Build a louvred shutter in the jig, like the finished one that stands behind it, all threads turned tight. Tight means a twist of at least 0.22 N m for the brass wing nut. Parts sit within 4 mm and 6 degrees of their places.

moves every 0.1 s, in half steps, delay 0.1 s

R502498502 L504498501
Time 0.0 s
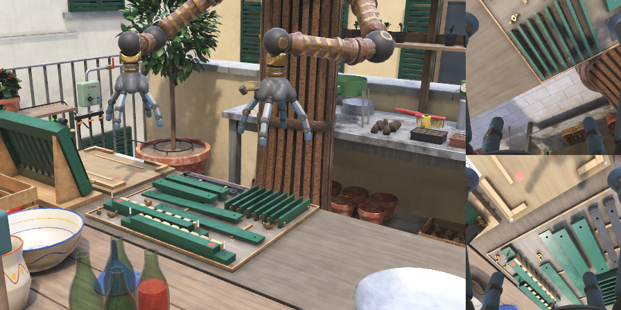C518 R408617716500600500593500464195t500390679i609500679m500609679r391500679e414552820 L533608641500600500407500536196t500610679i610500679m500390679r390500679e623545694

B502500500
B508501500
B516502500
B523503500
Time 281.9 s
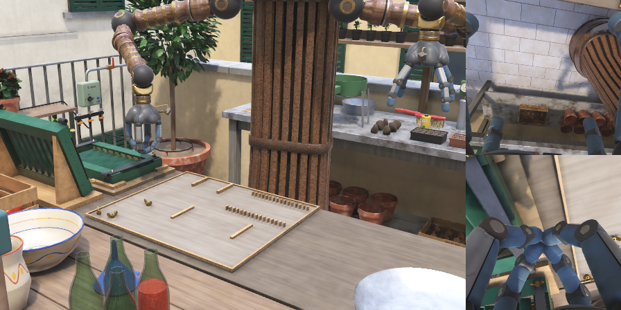C518 R416647711499600491490491401012t500482675i514499674m500514674r487499674e384536811 L647580644501600500405501469196t500610679i610500679m500390679r390500679e713529723

R498500399r493500503
R492504398502498502500i504500502
R488508399502498502500i501501501m499501501r499501501e506512394
R484510397502500500500i500501500e512510393
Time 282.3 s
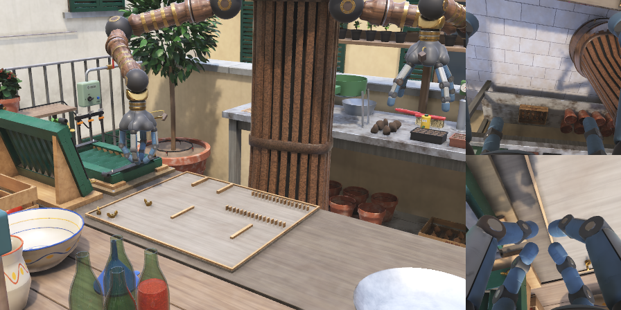C518 R415647688499600493490493401026t500477679i523499679m501523678r477499678e383540788 L648580645500600500405500469196t500610679i610500679m500390679r390500679e713529724

R480514400502500500500e517514401
R474518403e522516408
R471520405500500502500e528518407
R467524408502500502500e534520407
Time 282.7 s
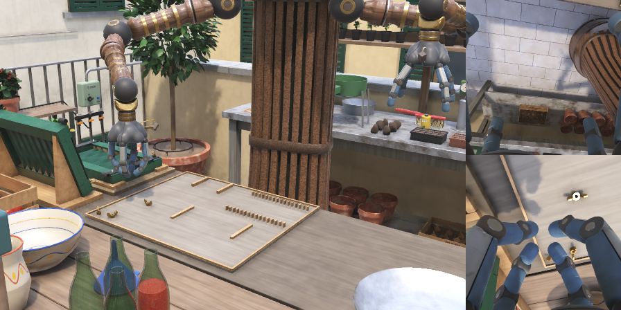C518 R410651665500600496490496401026t500477679i523500679m500523679r477500679e386543765 L648580645500600500405500469196t500610679i610500679m500390679r390500679e713529724

R463526408502500500500e539522406
R463528408e546522407
R463526410500498502500e553520404
R464528418e560522405
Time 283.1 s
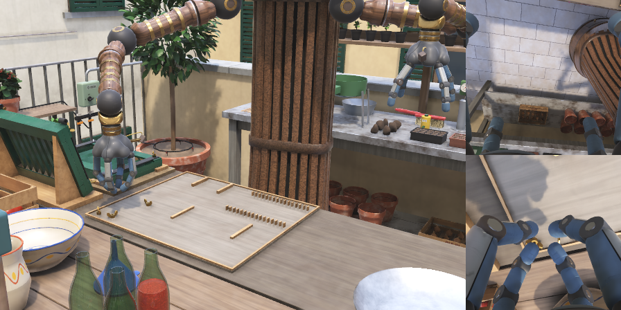C518 R404656646501600499490499400026t500477679i523500679m500523679r477500679e395547744 L648580645500600500405500469196t500610679i610500679m500390679r390500679e713529724

R470528429500500502500
R478526455
R487524480
R491512495
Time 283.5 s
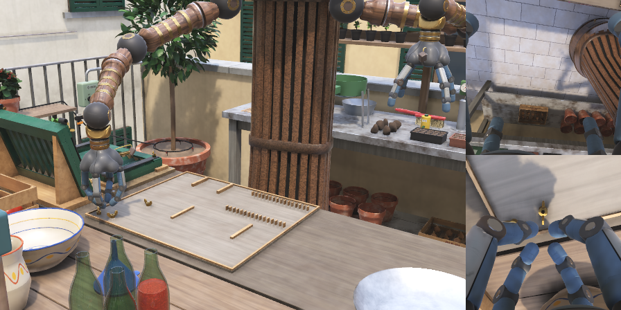C518 R398664630501600501491501400026t500477679i523500679m500523679r477500679e408552727 L648580644500600500405500469196t500610679i610500679m500390679r390500679e713529724

R494502503498500502500
hold
hold
R505500507500496500500
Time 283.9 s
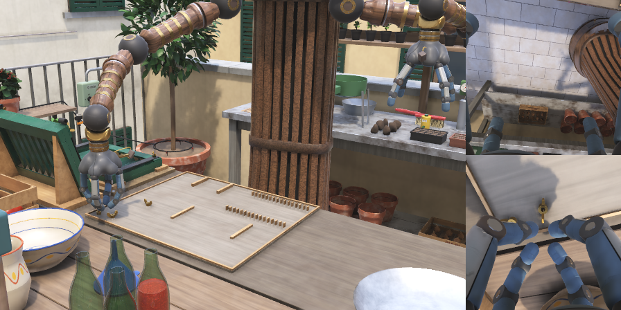C518 R397664630500600500491500400026t500477679i523500679m500523679r477500679e409553725 L648580645500600500405500469196t500610679i610500679m500390679r390500679e713529724

R510504511500492500500
R517508518500486500500
R522512525500480500500
R517510522498484500500
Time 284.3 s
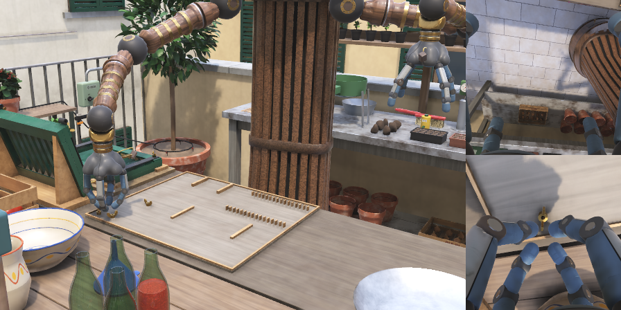C518 R400666631500600500497500400026t500477679i523500679m500523679r477500679e408554727 L648580645500600500405500469196t500610679i610500679m500390679r390500679e713529724

R512508514498490500500
R505516509
R503528504
R500528502e518512481
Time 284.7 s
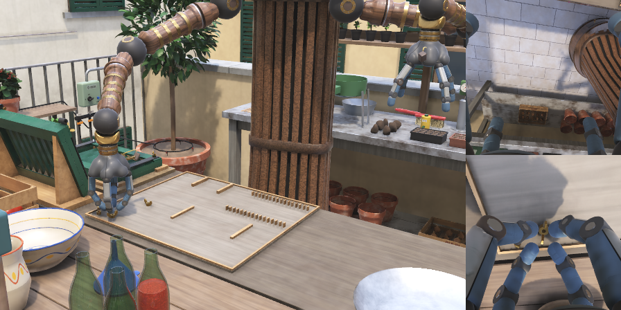C518 R402669634500600499506499400026t500477679i523500679m500523679r477500679e407555730 L648580645500600500405500469196t500610679i610500679m500390679r390500679e713529724

R498522502
R498514502500500500500
R499510504
hold
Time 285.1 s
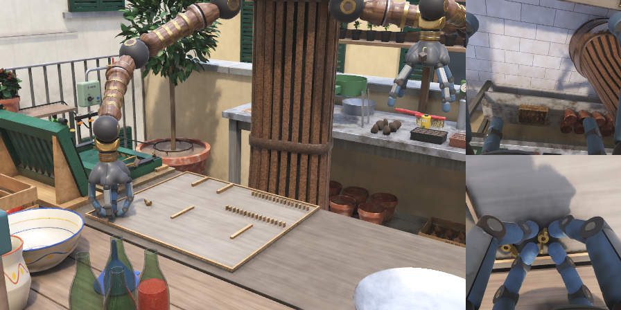C518 R403674634500600500506500400026t500477679i523500679m500523679r477500679e409557728 L648580645500600500405500469196t500610679i610500679m500390679r390500679e713529724

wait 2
R500500502
hold
Rt500505500i495500500m500495500r505500500
hold
Rt500506500i495500500m500494500r505500500
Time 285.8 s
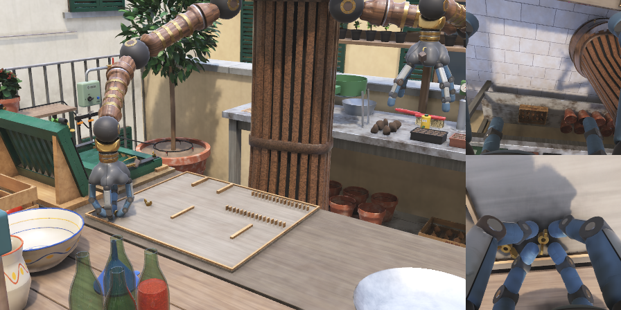C518 R403675634500600500506500400025t500477679i522500679m500522679r478500679e409558728 L648580645500600500405500469196t500610679i610500679m500390679r390500679e713529724

R499502504t500505500i495500500m500494500r506500500
Rt500505500i495500500m500493499r505500500
Rt500506500i495500500m500493499r506500500
Rt500502499i499500499m500492498r501500499
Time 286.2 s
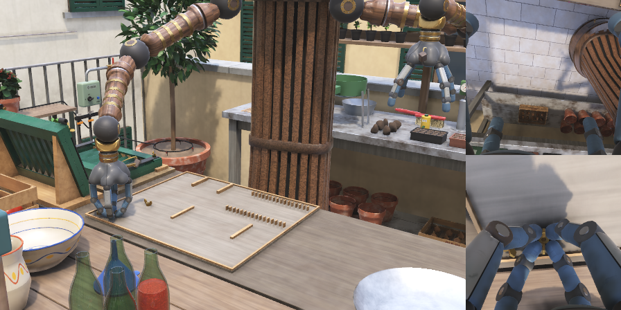C518 R403674634500600499506499400014t500485679i517500679m500518680r484500680e409558728 L648580645500600500405500469196t500610679i610500679m500390679r390500679e713529724

Rt500503498i495500497m500493496r506500497
Rt500504496i492500495m500491494r508500495
R499504506t500505497m500492495
R499494506i493500497r507500497
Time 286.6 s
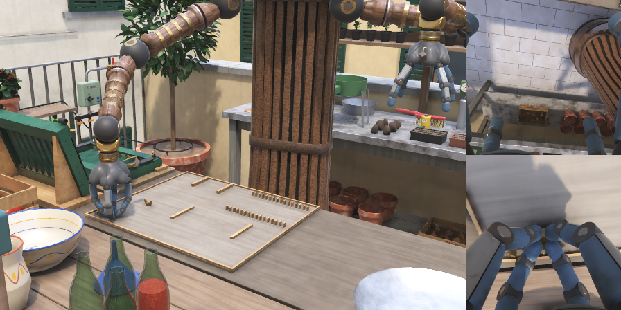C518 R403675634500600499506499400011t500486679i516500679m500516680r485500679e409558728 L648580645500600500405500469196t500610679i610500679m500390679r390500679e713529724

R499478506r506500497
R506454511
R515432524
R529428547e452458547
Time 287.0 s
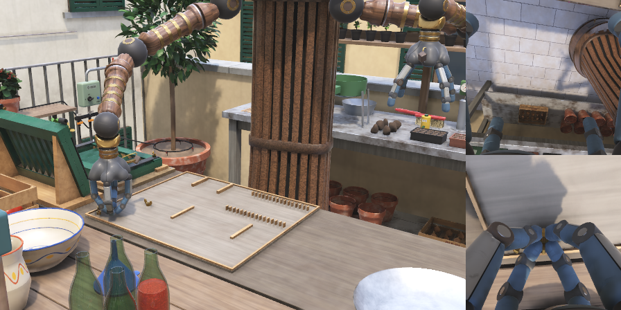C518 R403670635500600500506500400010t500486679i515500679m500516679r485500679e406555731 L648580645500600500405500469196t500610679i610500679m500390679r390500679e713529724

R544444569e451462557
R553456579502502498500e458472560
R556460583e464478562
R554462583502502498500e469480557
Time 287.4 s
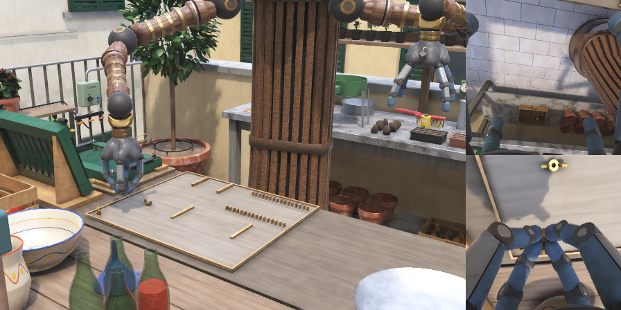C518 R412657648499600499505499400010t500486679i515500679m500516679r485500679e395547744 L648580645500600500405500469196t500610679i610500679m500390679r390500679e713529724

R550462584e472480558
R539464590502502498500e472480562
R517466595e472478575
R487474595502504498500e475480580
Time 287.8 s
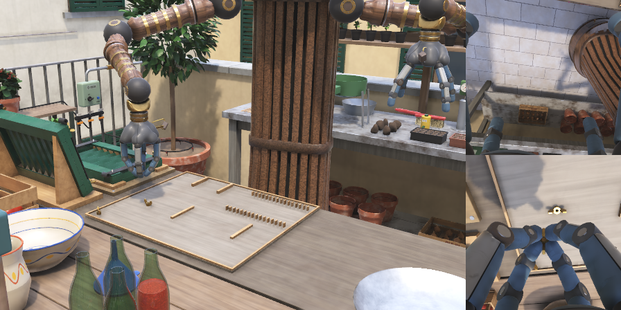C518 R423649666499600499504499400010t500486679i515500679m500516679r485500679e388542759 L648580645500600500405500469196t500610679i610500679m500390679r390500679e713529724

R454484589e479482584
R428494577e484482577
R414500562502502500500e489484568
R409504555e492486562
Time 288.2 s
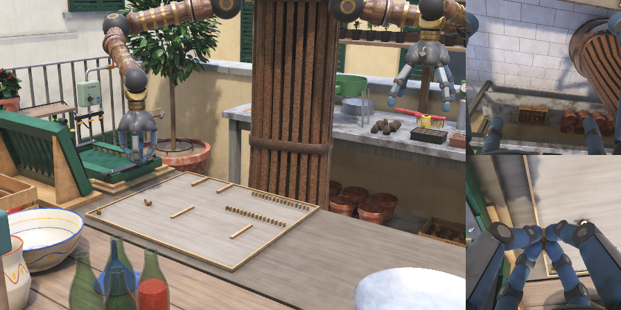C518 R415645685500600499502499400010t500486679i515500679m500516679r485500679e383537778 L648580645500600500405500469196t500610679i610500679m500390679r390500679e713529724

R408504553502502500500e496490555
R412510551i493499496m500494497e499496551
R422518547500502500500e500498544
R440526537e502506526
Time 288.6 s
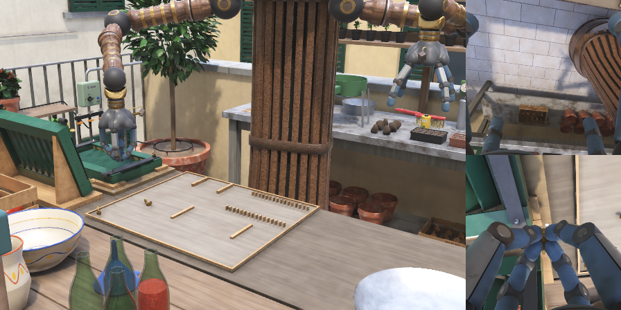C518 R397646695500600500501500400010t500486679i515500679m500516679r485500679e382535792 L648580645500600500405500469196t500610679i610500679m500390679r390500679e713529724

R467530521e503514508
R489524508
hold
hold
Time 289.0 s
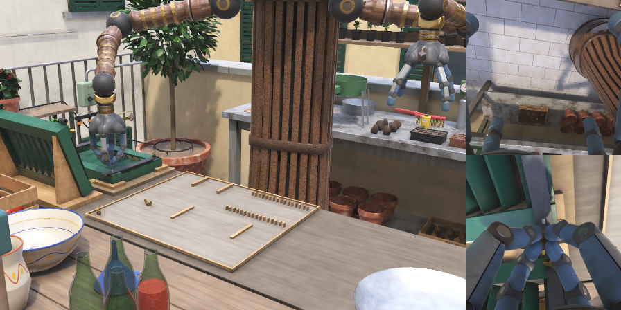C518 R386652702500600500500500400010t500486679i515500679m500516679r485500679e382537796 L647580645500600500405500469196t500610679i610500679m500390679r390500679e713529724

R502498502
hold
R503504506
R507514509
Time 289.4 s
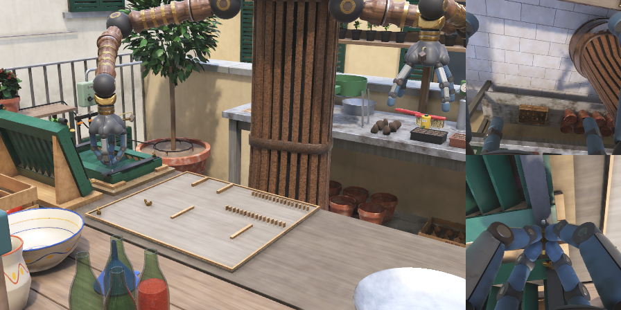C518 R386653702500600500500500400010t500486679i515500679m500516679r485500679e382537796 L648580645500600500405500469196t500610679i610500679m500390679r390500679e713529724

R510520511
R507518509
R503514506
R502512502
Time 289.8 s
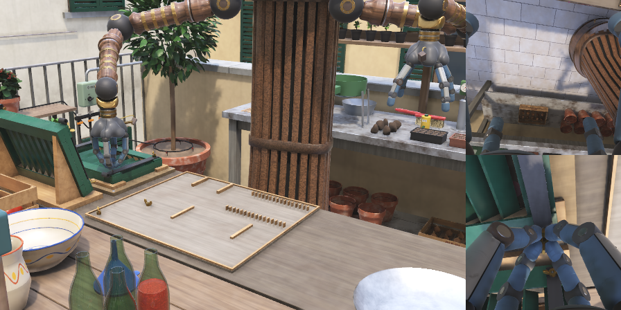C518 R387656703500600500500500400010t500486679i515500679m500516679r485500679e383539797 L648580645500600500405500469196t500610679i610500679m500390679r390500679e713529724

R502508502
hold
R500500502m499494497r507500496
hold
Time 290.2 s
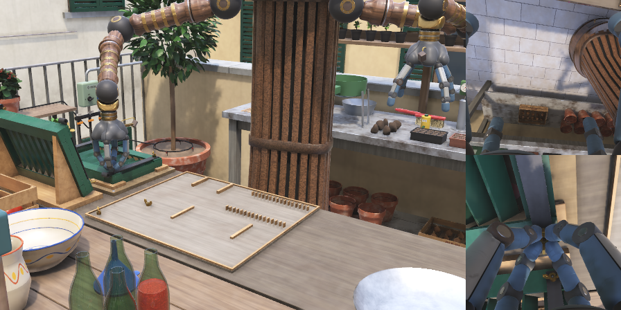C518 R388658703500600500500500400010t500486679i515500679m500516679r485500679e383541796 L648580645500600500405500469196t500610679i610500679m500390679r390500679e713529724

hold
R500500502
R500502502500506500500
R500502502500542500500e504514501
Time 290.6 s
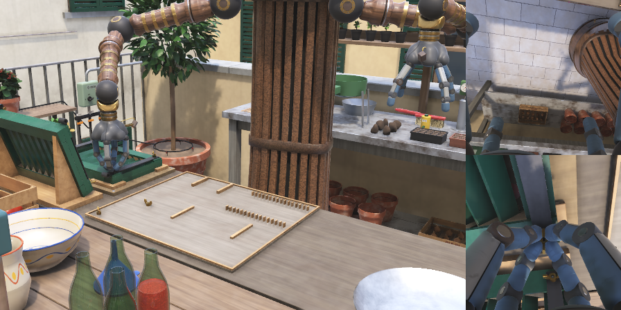C518 R388659703500600500500500400010t500486679i515500679m500516679r485500679e383541796 L648580645500600500405500469196t500610679i610500679m500390679r390500679e713529724

R500502502500580500500
R500502502498596500500e510534513
R500502502498600500500
R500502502500600500500
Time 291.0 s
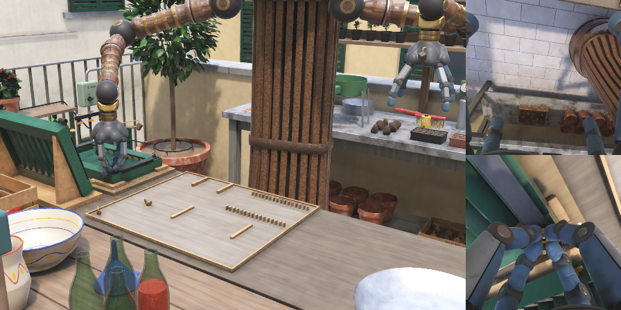C518 R388659703500600500461500408010t500486679i515499679m500516679r486500679e385546799 L648580645500600500405500469196t500610679i610500679m500390679r390500679e713529724

R500502502500600500500e516542510
R500502502500582500500
R500502502500542500500
hold
